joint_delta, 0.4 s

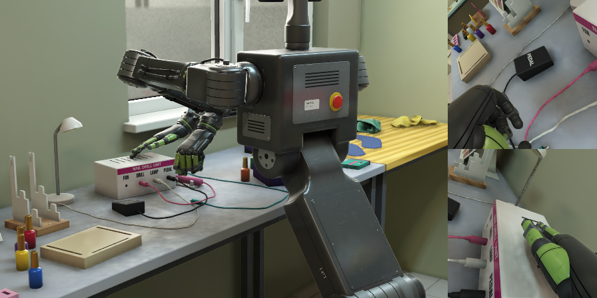R joints 72 15 -86 63 -66 41 142, 551 76 77, -10 29 -95, 36 90 24, 26, tips 55 104 75, 27 145 95, 7 144 111, -15 135 107, -41 117 91. L joints 96 13 -116 110 -86 100 12, 352 110 81, 1 -2 -100, 11 -99 2, 8, tips 18 -31 106, 18 -63 108, 6 -43 74, -10 -41 66, -21 -39 60. Torso joints 422. Base. Camera -1299 1277 573, 77 -60 -20, -62 -79 0

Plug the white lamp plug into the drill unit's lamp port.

R535403500388511548508504t500500500i500501499m498508492r503491507l501506495 L455465478509495481564501t500500500i500500500m500500500l500500500 B500500500
